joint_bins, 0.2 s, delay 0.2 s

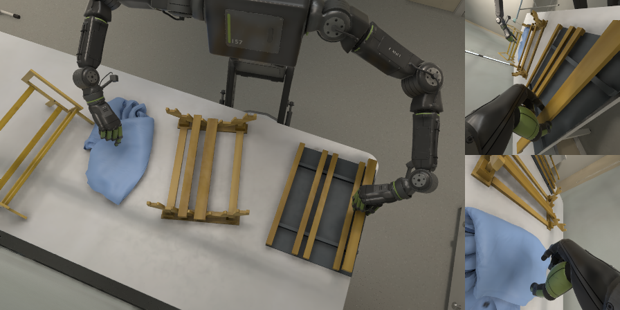R joints -47 68 25 104 103 -37 -91, 354 -451 851, 39 -19 -90, 44 90 0, 34, tips 15 13 125, 15 80 125, 6 43 75, -10 40 67, -21 39 60. L joints 22 68 -39 70 123 -66 -132, 426 438 823, 41 -9 -91, 15 99 -2, 13, tips 15 -27 124, 15 -66 125, 6 -43 68, -9 -40 60, -21 -39 54. Torso joints 470. Base. Camera 889 120 2009, -43 -10 -90, -21 98 -1

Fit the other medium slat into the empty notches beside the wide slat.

128 128 128 128 128 128 128 88 128 128 128 128 128 128 128 128 128 128 128 128 128 128 128 125 139 127 168 117 153 163 0 128 128 128 128 128 128 128 128 127 128 128 127 128 128 127 128 128 128 128
